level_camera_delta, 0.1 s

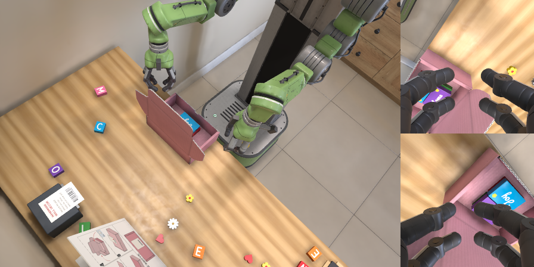R -17 961 663, 6 96 -27, 100 -6 3, 18, tips 19 -19 145, 18 15 144, -18 15 144, -18 -15 144. L 221 923 444, -15 99 -1, -14 -4 -99, 28, tips 18 22 147, 18 -22 146, -18 -22 146, -18 22 146. Base. Camera 1140, 11 89 45, 99 -13 0

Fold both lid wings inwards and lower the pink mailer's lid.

R485488499504481502510t500497501i500507502m500507502r500493502 L480496496500518497501t500500500i500500500m500500500r500500500 B500500500
